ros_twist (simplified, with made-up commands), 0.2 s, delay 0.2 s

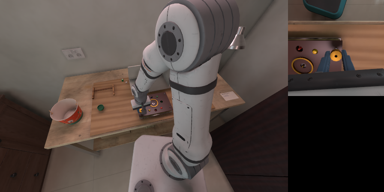R 329 203 914, 0 0 -100, -39 92 0, 27. Base. Head 5 54. Camera -4 156 1543, 59 5 -81, 8 -100 0

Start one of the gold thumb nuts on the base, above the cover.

twist: {linear: {x: -0.002, y: 0.000, z: -0.041}, angular: {x: 0.00, y: 0.00, z: 0.00}}
gripper: {position: 0.001}
cmd_vel: {linear: {x: 0.000, y: 0.000}, angular: {z: 0.00}}
head: {pan: 0.00, tilt: 0.00}
